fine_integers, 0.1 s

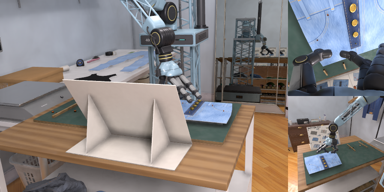R 686 280 80, 5 14 -99, 34 93 15, 21, tips 0 -23 158, 30 125 157, 0 21 160, -30 125 157. Base. Camera 1952 777 520, -86 -43 -29, -43 90 -7
68604,27989,8004,5348,30582,2226,2058,0,-2319,15800,3034,12460,15700,0,2068,15981,-3034,12479,15682,0,0,0

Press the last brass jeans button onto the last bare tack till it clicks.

69941,21441,7986,8348,29761,2158,2092,0,-2321,15807,3034,12434,15740,0,2078,15972,-3034,12469,15692,6,2,2
